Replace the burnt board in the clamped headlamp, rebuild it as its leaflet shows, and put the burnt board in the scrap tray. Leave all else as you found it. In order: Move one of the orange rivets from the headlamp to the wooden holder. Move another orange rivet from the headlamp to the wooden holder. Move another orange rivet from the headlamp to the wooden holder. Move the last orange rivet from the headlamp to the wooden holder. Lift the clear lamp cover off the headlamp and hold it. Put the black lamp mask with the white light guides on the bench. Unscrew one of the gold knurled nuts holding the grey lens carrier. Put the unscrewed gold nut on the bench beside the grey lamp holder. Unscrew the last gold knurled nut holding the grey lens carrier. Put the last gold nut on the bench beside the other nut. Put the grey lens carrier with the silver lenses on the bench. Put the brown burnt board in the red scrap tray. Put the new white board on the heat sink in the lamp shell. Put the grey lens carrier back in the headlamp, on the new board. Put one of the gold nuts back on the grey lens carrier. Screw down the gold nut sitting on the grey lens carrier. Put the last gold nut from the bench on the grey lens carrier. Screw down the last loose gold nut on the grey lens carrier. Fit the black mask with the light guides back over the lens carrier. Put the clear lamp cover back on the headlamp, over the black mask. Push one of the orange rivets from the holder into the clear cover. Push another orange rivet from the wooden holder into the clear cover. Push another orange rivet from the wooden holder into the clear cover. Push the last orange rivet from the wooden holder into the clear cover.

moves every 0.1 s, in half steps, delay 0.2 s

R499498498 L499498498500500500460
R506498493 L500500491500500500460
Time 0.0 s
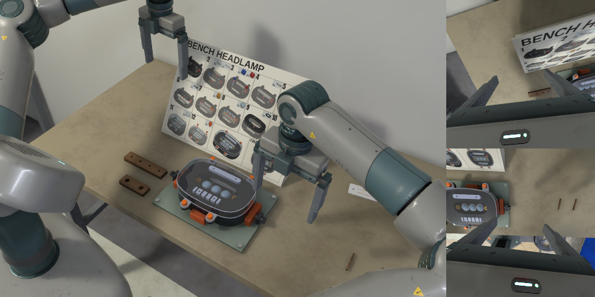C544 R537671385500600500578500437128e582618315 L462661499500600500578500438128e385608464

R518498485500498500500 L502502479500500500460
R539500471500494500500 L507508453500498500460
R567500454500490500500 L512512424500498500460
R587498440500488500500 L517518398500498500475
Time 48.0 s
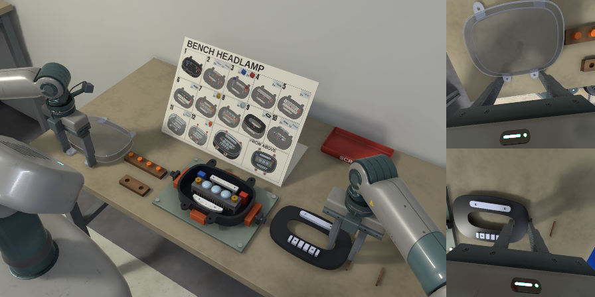C544 R574706376500600500584500445040e590642293 L399709455500600500584500446097e315649444

hold
hold
R499500498500500500512
hold
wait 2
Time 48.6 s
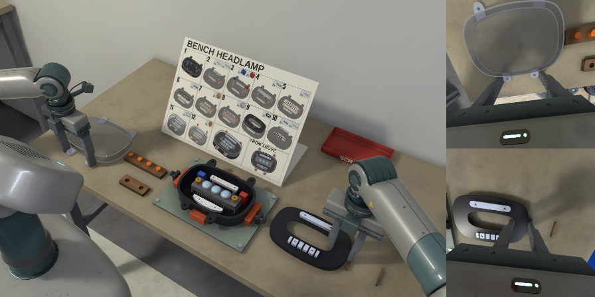C544 R574706376500600500584500445051e590643293 L399709455500600500584500446097e315649444

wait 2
R499492498
R499480498
R499456498
R497428499
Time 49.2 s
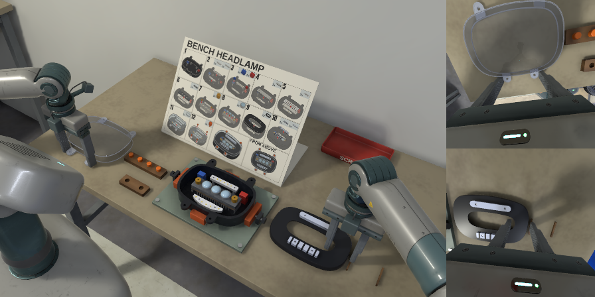C544 R574706376500600500584500445052e590643293 L399709455500600500584500446097e315649444

R480416509500514500500
R451424522500538500500e492454541
R418444537500564500500e490456564
R394464551500584500500e486456581
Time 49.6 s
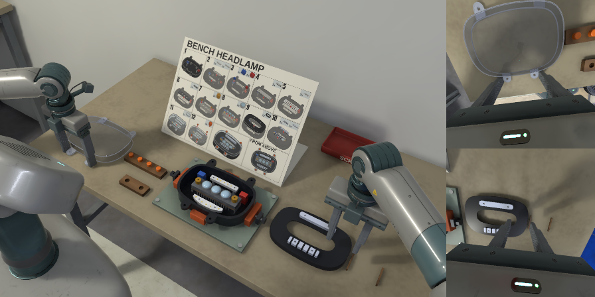C544 R573696377500600500582500442052e590639293 L399709455500600500584500446097e315649444

R381478557500594500500e483458592
R374486560501598502500e476458601
R373488558501600502500e470458604
R371488559501600502500e465456606
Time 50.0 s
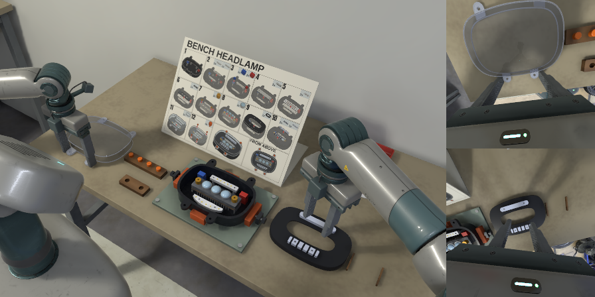C544 R556690385501600500547500412052e588631305 L399709455500600500584500446097e315649444

R374488560501600502500e456454610
R374488560501600502500
R381496557501596502500
R393510549501588502500
